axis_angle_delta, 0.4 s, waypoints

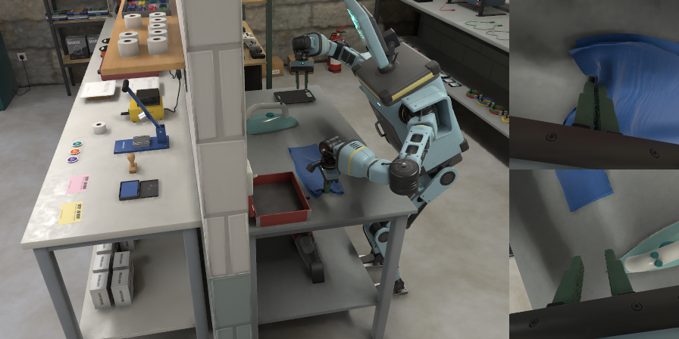R 390 -327 229, 9 49 -86, 98 -18 0, 28. L 431 240 14, 0 -8 -100, 0 -100 8, 4. Base. Camera 956 1685 1074, -13 -83 -53, -98 17 -2

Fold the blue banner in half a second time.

right position: 0.0 0.0 -0.1; rotation: -0.35 0.93 0.09 0.3
left position: -0.1 -1.5 3.7; rotation: 1.00 -0.06 -0.01 3.5; gripper: 0.0
base: 0.0 0.0 0.0
